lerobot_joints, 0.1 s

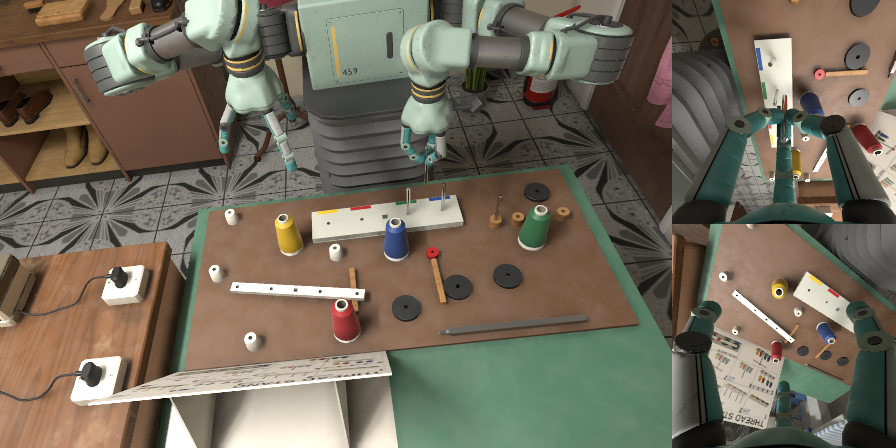R joints 113 44 -77 111 -118 141 109, 401 -209 338, 0 0 -100, 0 100 0, 142, tips 0 -82 147, 71 41 147, -71 41 147. L joints 99 28 -79 123 -117 121 82, 372 85 221, 0 0 -100, 90 45 0, 3, tips 0 10 146, 8 -4 146, -8 -5 146. Torso joints 331. Base. Camera 1073 -63 878, -64 -5 -76, 6 99 -12
{"right_j1.pos": 112.7, "right_j2.pos": 43.9, "right_j3.pos": -77.0, "right_j4.pos": 111.2, "right_j5.pos": -118.0, "right_j6.pos": 141.2, "right_j7.pos": 109.1, "right_grip.pos": 100, "right_thumb_x.pos": 0.0, "right_thumb_y.pos": -81.8, "right_thumb_z.pos": 146.7, "right_index_x.pos": 70.7, "right_index_y.pos": 40.8, "right_index_z.pos": 146.7, "right_middle_x.pos": -70.7, "right_middle_y.pos": 40.8, "right_middle_z.pos": 146.7, "left_j1.pos": 99.1, "left_j2.pos": 27.6, "left_j3.pos": -79.5, "left_j4.pos": 123.0, "left_j5.pos": -116.9, "left_j6.pos": 121.4, "left_j7.pos": 81.9, "left_grip.pos": 2, "left_thumb_x.pos": 0.0, "left_thumb_y.pos": 9.8, "left_thumb_z.pos": 145.8, "left_index_x.pos": 8.0, "left_index_y.pos": -4.3, "left_index_z.pos": 146.1, "left_middle_x.pos": -8.2, "left_middle_y.pos": -4.7, "left_middle_z.pos": 146.3, "t1.pos": 330.7, "forward.pos": 0.0, "left.pos": 0.0, "turn_left.pos": 0.0}

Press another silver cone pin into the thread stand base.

{"right_j1.pos": 112.7, "right_j2.pos": 43.9, "right_j3.pos": -77.0, "right_j4.pos": 111.3, "right_j5.pos": -117.9, "right_j6.pos": 141.2, "right_j7.pos": 109.1, "right_grip.pos": 100, "right_thumb_x.pos": 0.0, "right_thumb_y.pos": -81.8, "right_thumb_z.pos": 146.7, "right_index_x.pos": 70.7, "right_index_y.pos": 40.8, "right_index_z.pos": 146.8, "right_middle_x.pos": -70.7, "right_middle_y.pos": 40.8, "right_middle_z.pos": 146.8, "left_j1.pos": 97.2, "left_j2.pos": 16.7, "left_j3.pos": -81.7, "left_j4.pos": 119.4, "left_j5.pos": -118.4, "left_j6.pos": 117.4, "left_j7.pos": 77.5, "left_grip.pos": 0, "left_thumb_x.pos": 0.0, "left_thumb_y.pos": 2.1, "left_thumb_z.pos": 141.7, "left_index_x.pos": -2.0, "left_index_y.pos": 1.0, "left_index_z.pos": 140.1, "left_middle_x.pos": 2.1, "left_middle_y.pos": 1.1, "left_middle_z.pos": 140.4, "t1.pos": 330.7, "forward.pos": 0.0, "left.pos": 0.0, "turn_left.pos": 0.0}
